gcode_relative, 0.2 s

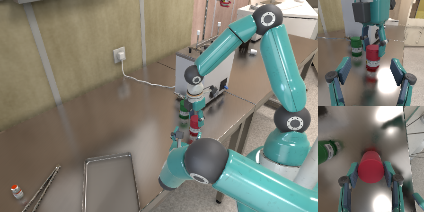R 370 -319 66, -12 -10 -99, -64 77 0, 50. L 401 -220 81, -22 -98 0, -98 22 0, 78. Camera 420 463 710, 11 -80 -60, -99 -14 0

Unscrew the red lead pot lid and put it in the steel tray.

T1 G91 G1 X-0.5 Y0.4 Z16.9 A0.0 B0.0 C0.0 S39.7
